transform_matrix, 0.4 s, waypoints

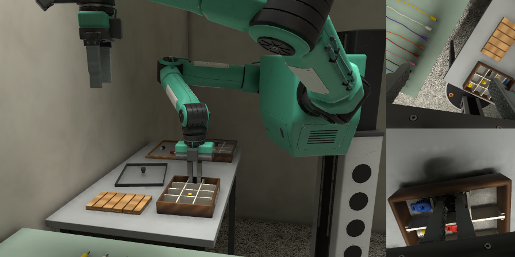R 409 57 35, -1 0 -100, -96 27 0, 14. L 622 343 374, 0 0 -100, 0 -100 0, 110. Camera 508 1000 419, -10 -97 -22, -99 10 -1
right matrix: -0.273 -0.962 -0.005 0.409 -0.962 0.273 -0.003 0.057 0.004 0.004 -1.000 0.035; gripper: 0.014
left matrix: 1.000 0.000 -0.002 0.622 0.000 -1.000 -0.001 0.343 -0.002 0.001 -1.000 0.374; gripper: 0.110

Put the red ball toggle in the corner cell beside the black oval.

right matrix: -0.273 -0.962 -0.004 0.409 -0.962 0.273 -0.002 0.057 0.003 0.003 -1.000 0.053
left matrix: 1.000 0.001 -0.002 0.622 0.001 -1.000 0.000 0.343 -0.002 0.000 -1.000 0.374
